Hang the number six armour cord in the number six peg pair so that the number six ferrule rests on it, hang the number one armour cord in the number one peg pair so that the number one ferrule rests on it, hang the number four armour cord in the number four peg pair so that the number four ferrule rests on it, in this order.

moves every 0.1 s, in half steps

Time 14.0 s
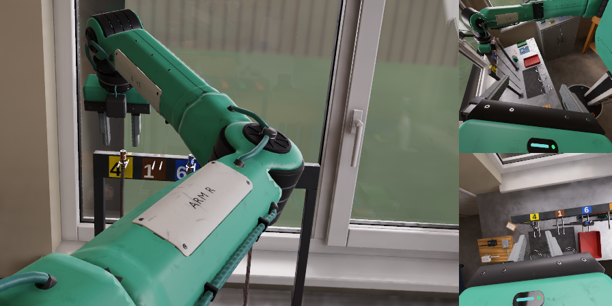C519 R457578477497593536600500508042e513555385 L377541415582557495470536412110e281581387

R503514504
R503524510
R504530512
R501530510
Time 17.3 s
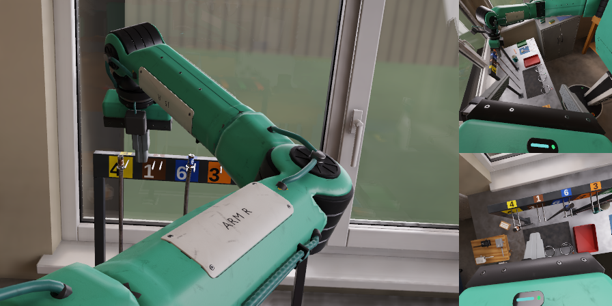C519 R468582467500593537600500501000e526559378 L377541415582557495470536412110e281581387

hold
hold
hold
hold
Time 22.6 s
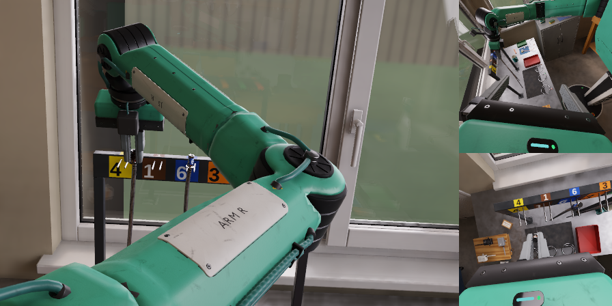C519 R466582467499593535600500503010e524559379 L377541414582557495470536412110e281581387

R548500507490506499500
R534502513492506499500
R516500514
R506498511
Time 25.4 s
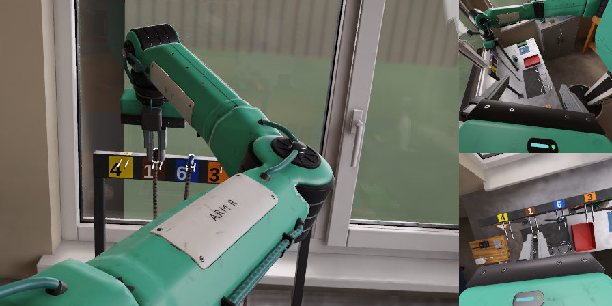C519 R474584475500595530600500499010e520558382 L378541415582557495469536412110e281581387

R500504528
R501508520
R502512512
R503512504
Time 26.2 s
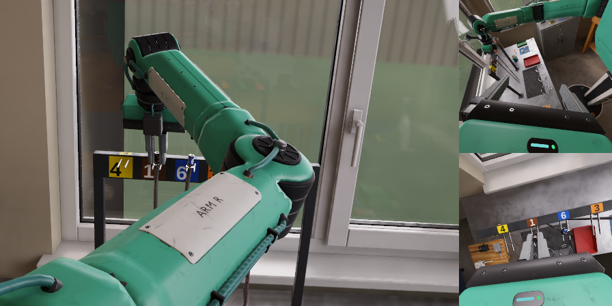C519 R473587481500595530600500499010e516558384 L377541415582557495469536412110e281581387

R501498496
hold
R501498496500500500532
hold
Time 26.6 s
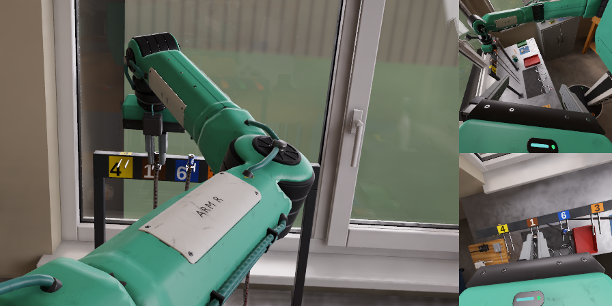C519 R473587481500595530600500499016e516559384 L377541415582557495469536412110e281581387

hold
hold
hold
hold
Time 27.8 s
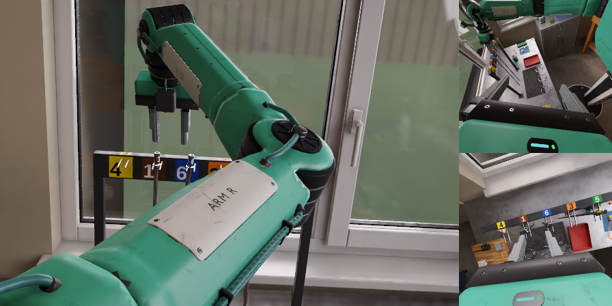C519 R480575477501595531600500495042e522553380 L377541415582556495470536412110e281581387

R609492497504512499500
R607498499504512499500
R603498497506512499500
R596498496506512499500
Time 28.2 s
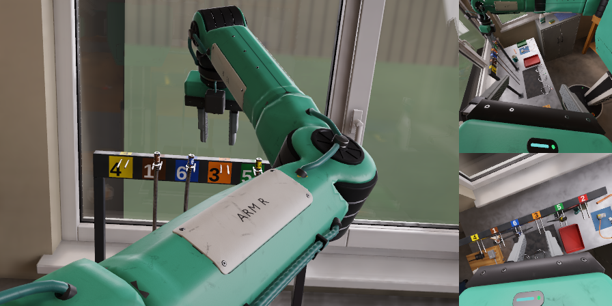C519 R505574478505594534599500485042e531553374 L378541415582557495469536412110e281581387

R589500497504510499500
R569508500502508500500
R549516505502506500500
R529518506
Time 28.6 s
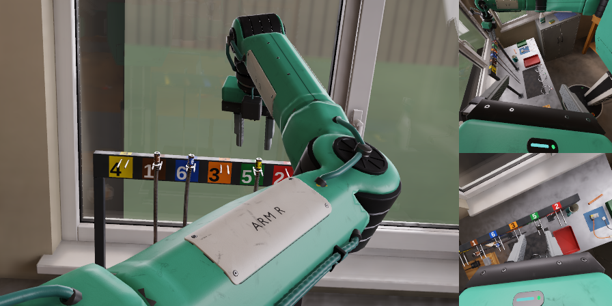C519 R520576478507593536598501479042e535554371 L378541414582557495469536412110e281581387

R513516504
hold
R500500498
hold
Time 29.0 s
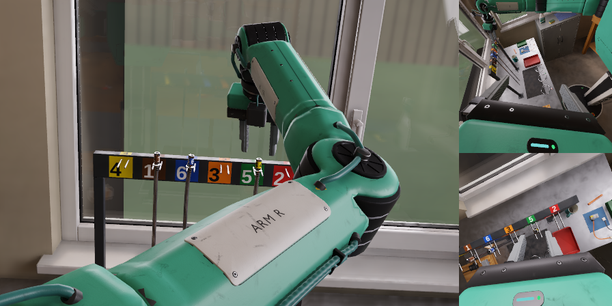C519 R521578480507593536598501479042e535555371 L378541415582557495469536412110e281581387

hold
hold
hold
hold
R497498496
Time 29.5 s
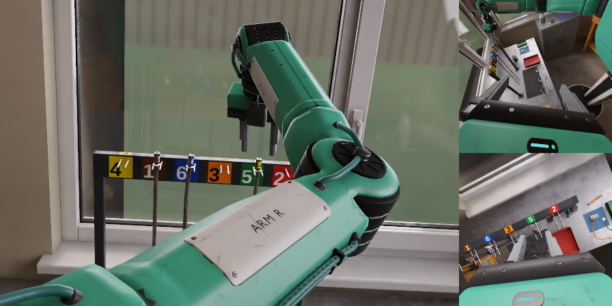C519 R521578480507593536598501479042e535555371 L378541415582557495469536412110e281581387

hold
hold
hold
R502506500
R502514502
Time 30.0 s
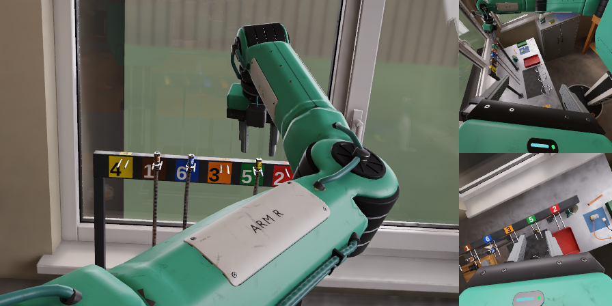C519 R521579480507593536598501479042e535555372 L378541415582557495469536412110e281581387

R503526504502500498500
R503532506
R503530506
R503522506
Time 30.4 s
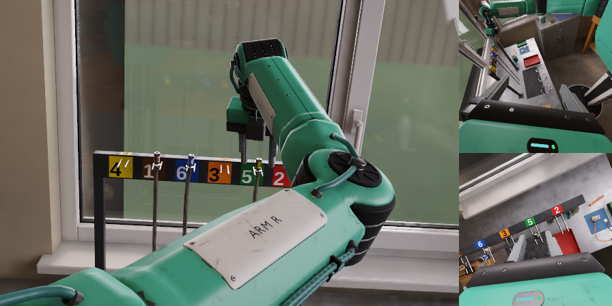C519 R522585482508593537598500479042e534558372 L378541415582557495469536412110e281581387

R503514504
R500508500
R500502498
hold
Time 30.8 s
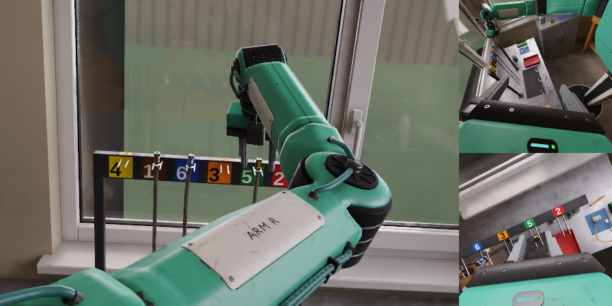C519 R522587483508593537598500479042e534559372 L378541415582557495469536412110e281581387

R499498496500500500460
R499498496500500500460
R499498496500500500469
hold
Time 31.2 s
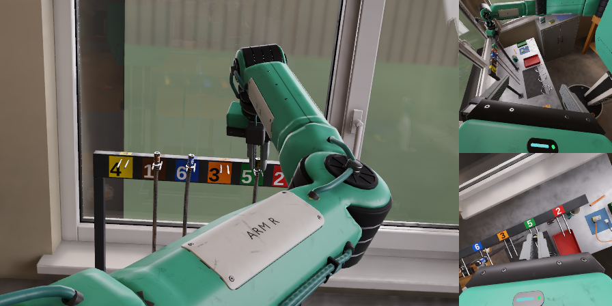C519 R522587483508593537598500479009e534559372 L378541415582557495469536412110e281581387

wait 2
R501490496
R501482492
R500478474
R500480456
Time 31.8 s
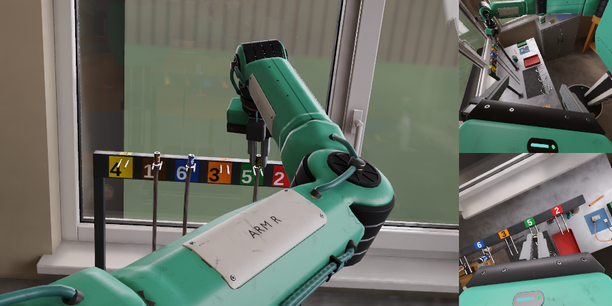C519 R522585482508593537598500479009e535558371 L378541415582557495469536412110e281581387

R493482436
R478486430
R448490449500498500500
R420496477498494500500
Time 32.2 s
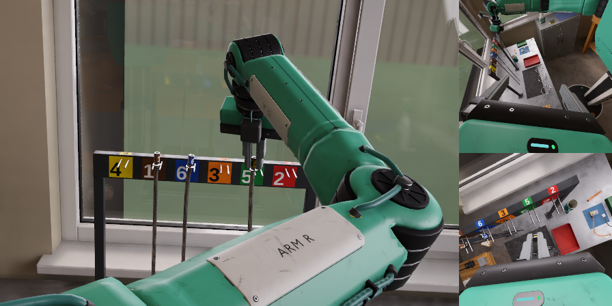C519 R519582469508592537598500479009e543559364 L378541414582557495469536412110e281581387

R404500494498488500500
R401500498498486500500
R402498496500486502500
R404496494500486502500
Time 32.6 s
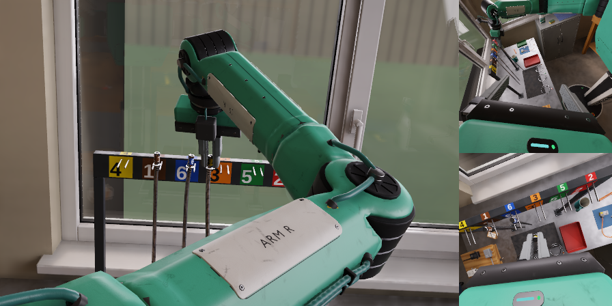C519 R499582468505593537599499487009e538559369 L378541415582557495469536412110e281581388

R408496491500486500500
R406496493500486500500
R406498493500486500500
R406498495500486502500
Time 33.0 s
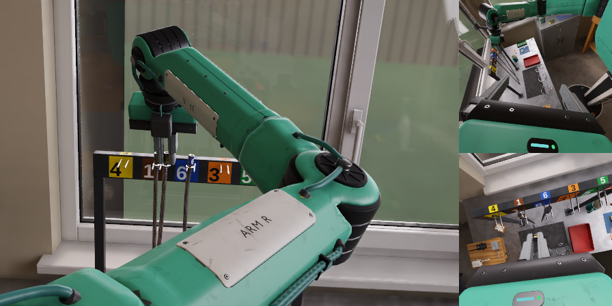C519 R479582467501593537600499497009e530559375 L378541414582557495469536412110e281581387

R414498494500488502500
R424498495500490500500
R442498502502492500500
R459500510
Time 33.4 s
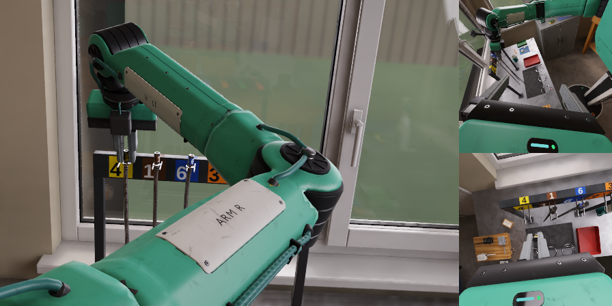C519 R460582467498593538600500506009e522559380 L377541415582557495469536412110e281581387

R480502515500498502500
R492500513500498500500
R501498508
hold
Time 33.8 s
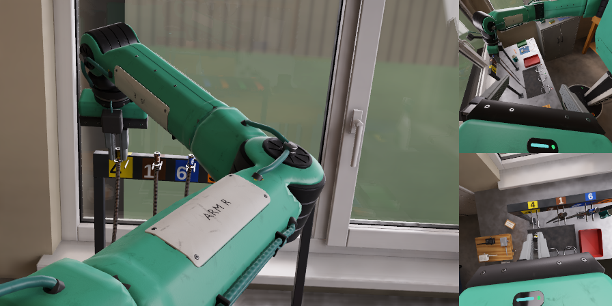C519 R457583470498593537600500508009e519559382 L377541415582557495470536412110e281581387

hold
hold
hold
hold
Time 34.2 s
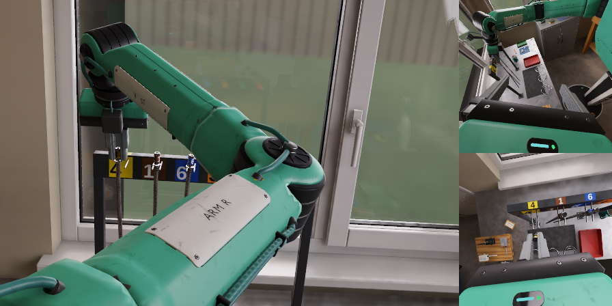C519 R457582470498593538600500507009e519558382 L377541415582557495469536412110e281581387

hold
R503498495
R505498495
hold
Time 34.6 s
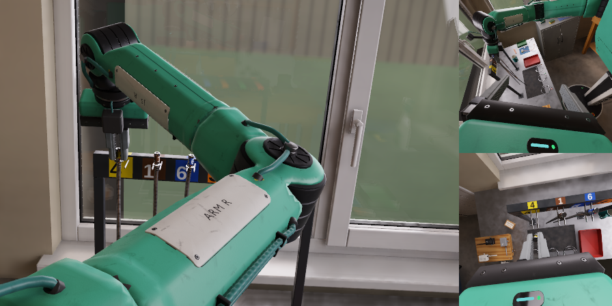C519 R457583470498593538600500507009e519559382 L377541415582557495469536412110e281581387

hold
hold
hold
hold
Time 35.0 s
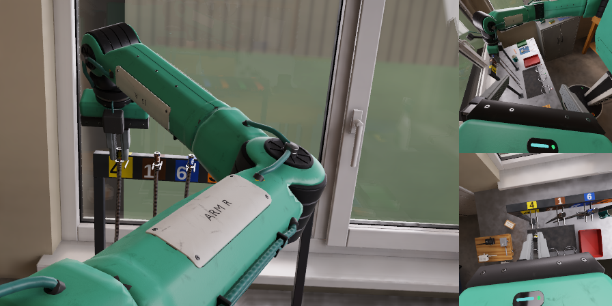C519 R458583470498593538600500507009e519559382 L377541415582557495469536412110e281581387

hold
hold
hold
hold
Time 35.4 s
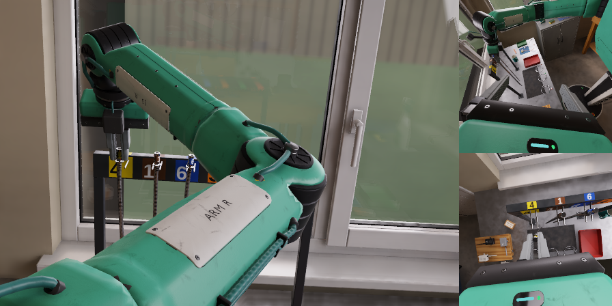C519 R458583470498593538600500507009e519559382 L377541415582557495469536412110e281581387

hold
hold
hold
hold
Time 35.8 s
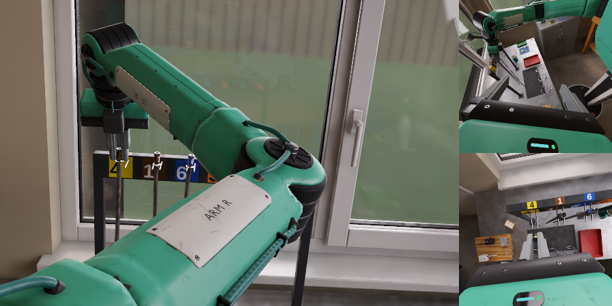C519 R458583470498593538600500507009e519559382 L377541415582557495469536412110e281581387

hold
hold
hold
R501500504
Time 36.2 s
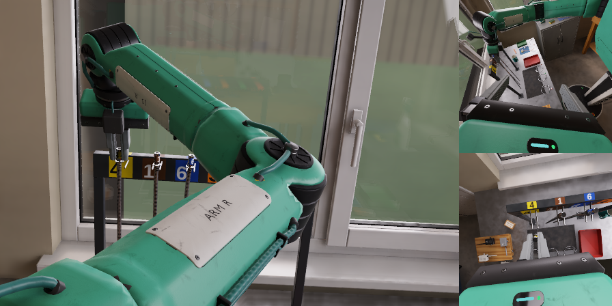C519 R458583470498593538600500507009e519559382 L377541415582557495469536412110e281581387

R499500510
R499502520
R500502526
R502504530
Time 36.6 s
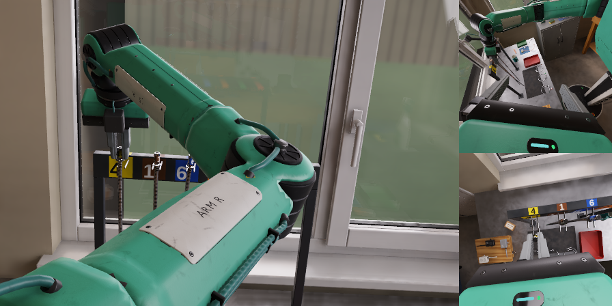C519 R457583475497593537600500507009e516558384 L377541415582557495470536412110e281581387

R502504528
R501508522
R502512514
R503514506
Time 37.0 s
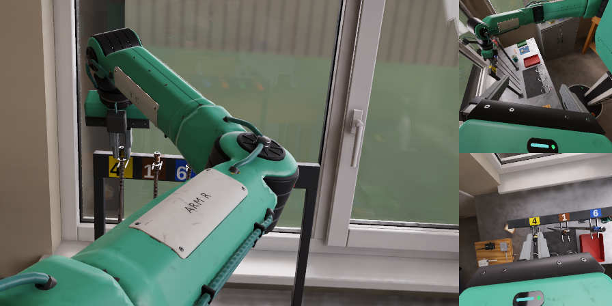C519 R457586480498593537600500507009e512559386 L377541415582557495469536412110e281581387

R502510500
hold
hold
hold
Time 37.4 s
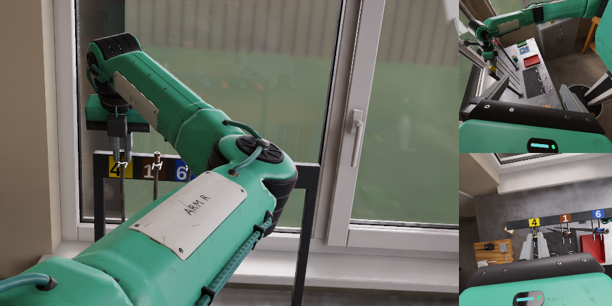C519 R457587481498593538600500507009e512559386 L377541415582557495469536412110e281581387

R501498496500500500533
hold
hold
hold
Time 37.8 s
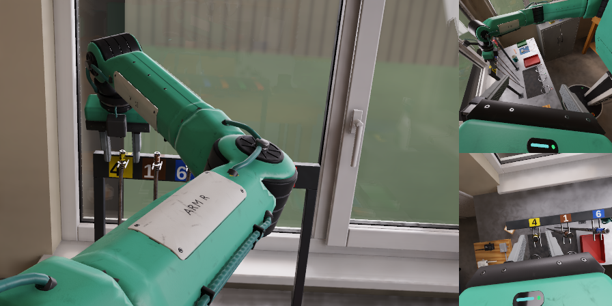C519 R457587481498593538600499507043e512559386 L377541415582557495470536412110e281581387

hold
R503494495
R503486492
R504472485
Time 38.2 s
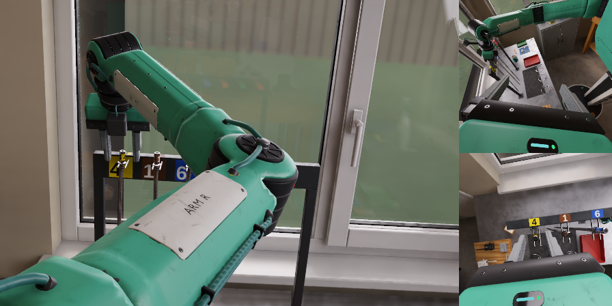C519 R457587480498593538600499507042e512559386 L377541415582557495469536412110e281581387

R503458479502500502500
R503446467504500501500
R503438453508500501500
R505444437510500501500
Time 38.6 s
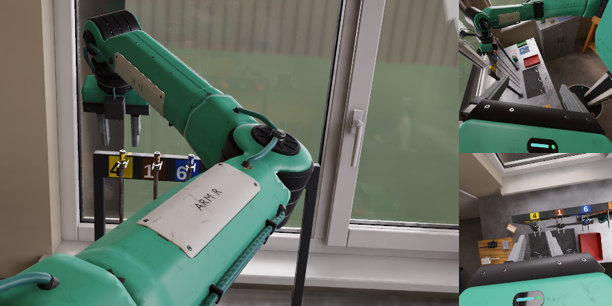C519 R457576474497591541600500507042e517555383 L377541415582556495469536412110e281581387

R505456424510500501500
R506466426508500501500
R503474437506500501500
R501484453
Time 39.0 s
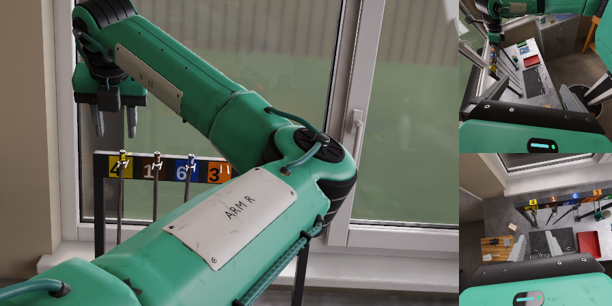C519 R458568460497588547600500507042e526554378 L378541414582557495469536412110e281581387

R501490467
R501494482
hold
hold
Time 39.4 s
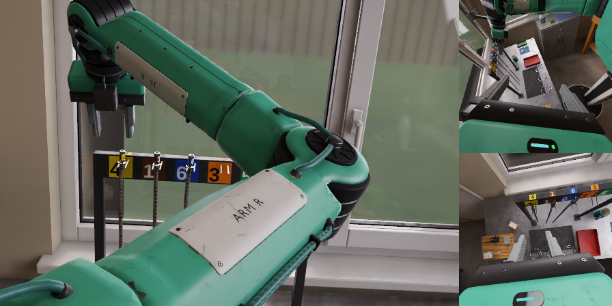C519 R458567456497588547600500507042e528553376 L377541415582557495469536412110e281581387

hold
hold
hold
hold
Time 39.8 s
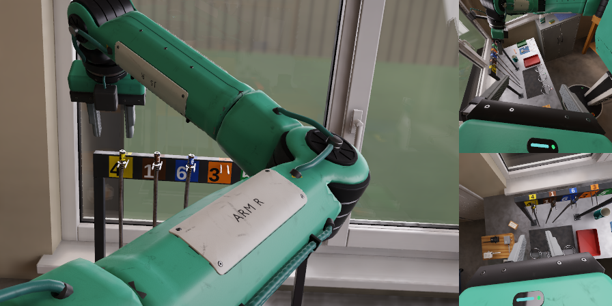C519 R458567456497588547600500507042e528553376 L378541415582557495469536412110e281581387

hold
hold
hold
hold
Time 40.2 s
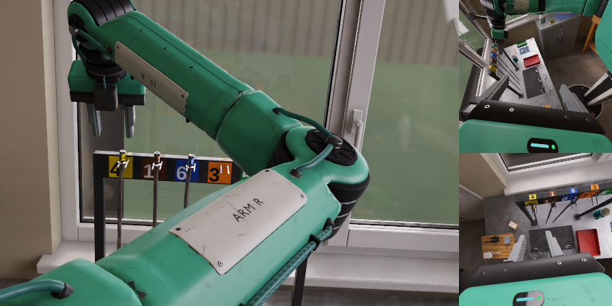C519 R458567456497588547600500507042e528553376 L377541415582557495469536412110e281581387

hold
hold
hold
hold
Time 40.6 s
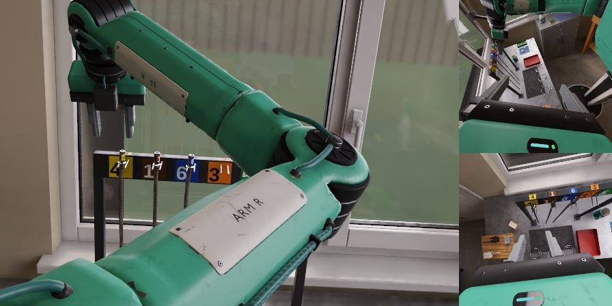C519 R458567456497588547600500507042e528553376 L377541415582557495469536412110e281581387

hold
hold
hold
hold
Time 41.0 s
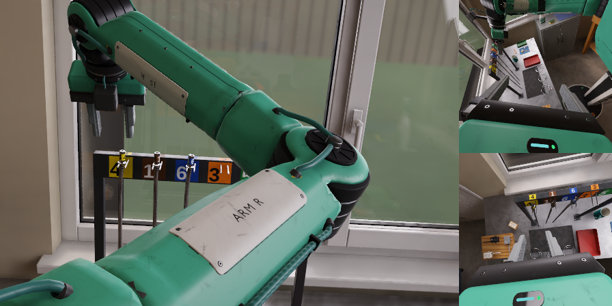C519 R458567456497588547600500507042e528553376 L377541415582557495469536412110e281581387

hold
hold
hold
hold
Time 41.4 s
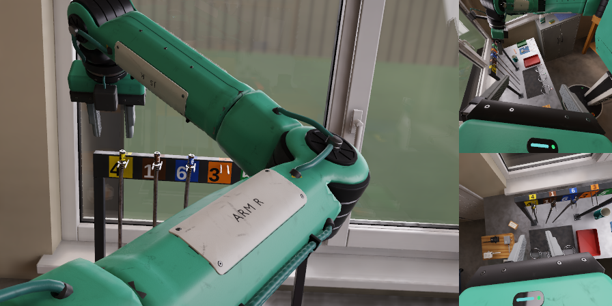C519 R458567456497588547600500507042e528553376 L377541415582557495469536412110e281581387

hold
hold
hold
hold
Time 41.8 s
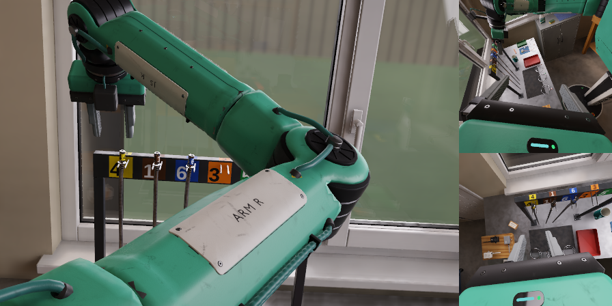C519 R458567456497588547600500507042e528553376 L377541415582557495469536412110e281581387

hold
hold
hold
hold
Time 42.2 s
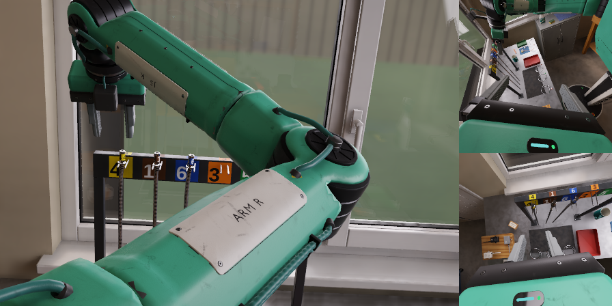C519 R458567456497588547600500507042e528553376 L377541415582557495469536412110e281581387

hold
hold
hold
hold
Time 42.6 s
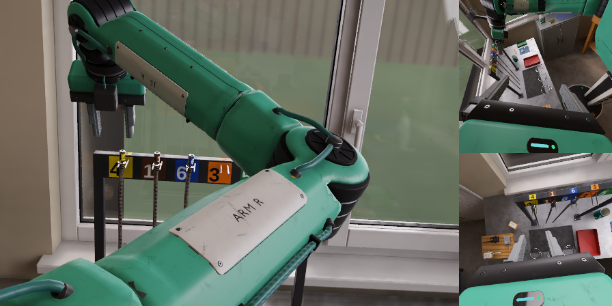C519 R458567456497588547600500507042e528553376 L377541415582557495469536412110e281581387

done
